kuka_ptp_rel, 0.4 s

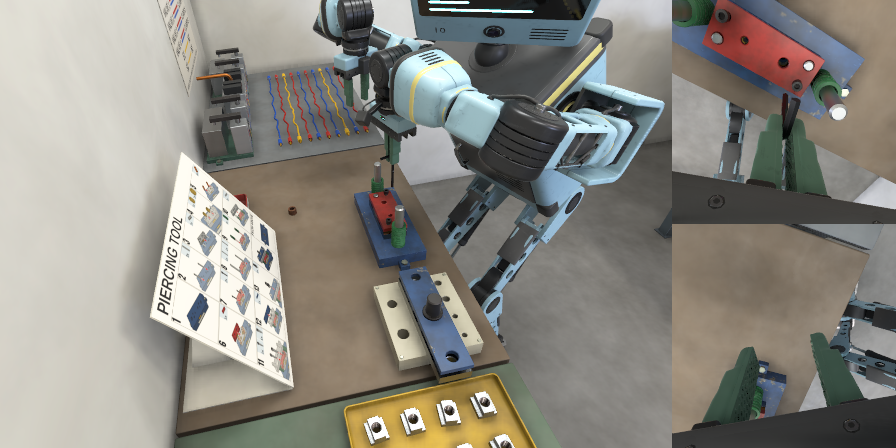R joints 154 66 -84 136 -55 104 -24, 315 -266 217, 1 0 -100, -99 -16 -1, 44. L joints 142 10 -85 104 -67 93 -89, 384 -25 179, -3 0 -100, -7 -100 0, 5. Torso joints 333. Camera 885 596 681, -36 -66 -66, -85 53 -7

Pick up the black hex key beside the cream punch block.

L: PTP_REL {A1 -0.45, A2 -1.50, A3 -0.54, A4 -1.92, A5 -0.41, A6 0.17, A7 -0.61}
L: GRIP(0.0)
